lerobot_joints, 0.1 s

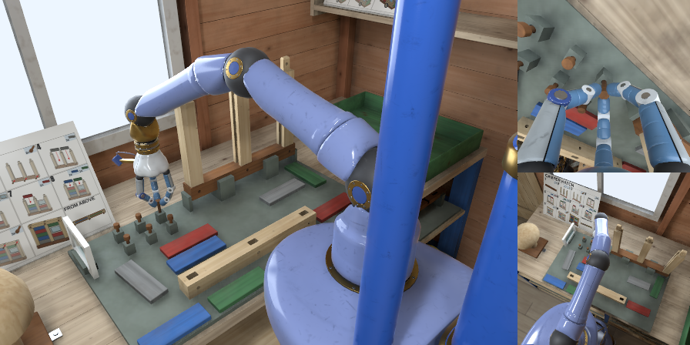R joints 2 67 30 59 -29 63 106, 644 136 860, -5 2 -100, 18 -98 -3, 9, tips 0 -12 146, 11 7 146, -11 6 146. Torso joints 580. Base. Camera -272 500 1519, 67 -52 -53, -63 -78 -3
{"j1.pos": 1.5, "j2.pos": 67.2, "j3.pos": 29.7, "j4.pos": 59.2, "j5.pos": -29.0, "j6.pos": 62.7, "j7.pos": 106.1, "grip.pos": 6, "thumb_x.pos": 0.0, "thumb_y.pos": -12.1, "thumb_z.pos": 145.8, "index_x.pos": 11.0, "index_y.pos": 6.7, "index_z.pos": 145.7, "middle_x.pos": -11.1, "middle_y.pos": 6.4, "middle_z.pos": 146.0, "t1.pos": 580.3, "forward.pos": 0.0, "left.pos": 0.0, "turn_left.pos": 0.0}

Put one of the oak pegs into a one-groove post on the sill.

{"j1.pos": 5.4, "j2.pos": 58.4, "j3.pos": 30.3, "j4.pos": 71.6, "j5.pos": -28.6, "j6.pos": 56.2, "j7.pos": 107.1, "grip.pos": 0, "thumb_x.pos": 0.0, "thumb_y.pos": 0.2, "thumb_z.pos": 139.4, "index_x.pos": -3.5, "index_y.pos": -1.5, "index_z.pos": 137.1, "middle_x.pos": 4.7, "middle_y.pos": -2.1, "middle_z.pos": 136.1, "t1.pos": 580.3, "forward.pos": 0.0, "left.pos": 0.0, "turn_left.pos": 0.0}
